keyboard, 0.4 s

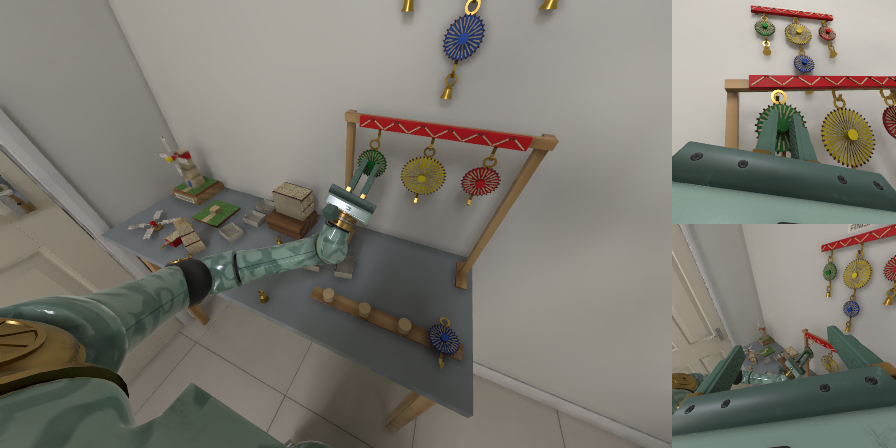R 213 -80 114, -54 8 84, 83 -9 55, 110. L 77 246 468, 46 -69 56, 88 27 -40, 17. Base. Head 24 42. Camera 585, 0 67 74, 100 0 0

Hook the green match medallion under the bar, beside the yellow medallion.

L> d8 f3 w17 x4
